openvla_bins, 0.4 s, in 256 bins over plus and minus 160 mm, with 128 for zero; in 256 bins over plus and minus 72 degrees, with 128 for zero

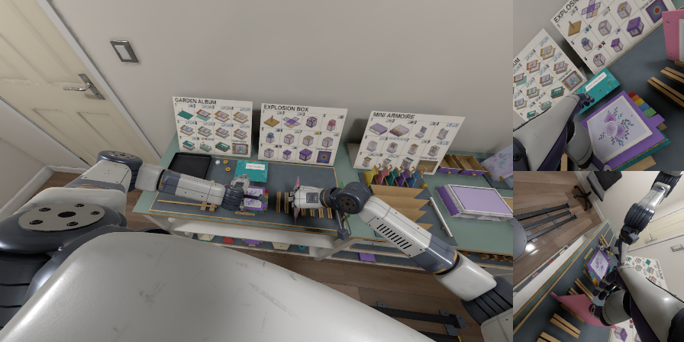R 173 128 665, 6 25 97, -99 -7 8, 14, tips 15 32 125, 21 61 126, 4 62 125, -13 62 121, -27 64 109. L -52 110 786, 1 55 83, -12 83 -55, 96, tips 15 28 114, 21 -121 115, 4 -122 116, -12 -122 112, -29 -119 91. Base. Head 21 55. Camera 770, 0 -57 -82

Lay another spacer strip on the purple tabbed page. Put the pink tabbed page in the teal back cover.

128 128 128 128 128 128 38 128 128 128 128 128 128 128 128 128 128 128 128 128 128 128 56 118 120 127 117 128 255 128 128 128 128 128 128 128 128 128 128 128 128 128 128 128 128 128 128 128 128
